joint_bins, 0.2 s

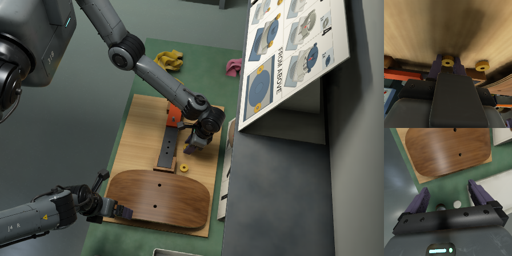R joints -16 80 -40 129 -19 -29 -167, 262 -287 174, 31 27 -91, 95 -11 29, 94. L joints 25 -12 -11 41 0 -89 16, 440 72 30, -37 0 -93, 0 -100 0, 31. Torso joints 689. Base. Camera 516 -752 1349, -5 57 -82, 99 15 5

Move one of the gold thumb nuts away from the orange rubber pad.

128 128 128 128 128 128 128 255 128 128 128 128 128 128 128 123 128 128 128 128
